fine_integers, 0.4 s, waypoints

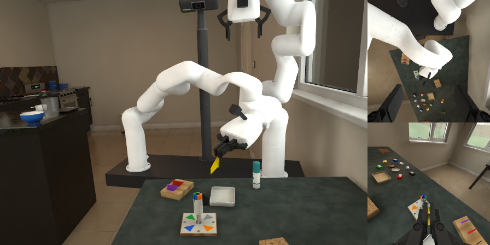R 472 165 197, 76 -55 -35, -53 -83 15, 4. L 281 220 531, 0 0 -100, 0 100 0, 89. Camera 1224 276 454, -94 -28 -22, -27 96 -6
47240,16533,19685,22099,-5183,14576,423,28081,22025,53096,-1,-31414,-10,8900

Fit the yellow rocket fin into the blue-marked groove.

47646,17174,17840,21469,-6615,16460,0,28042,22015,53059,0,-31414,-12,8899
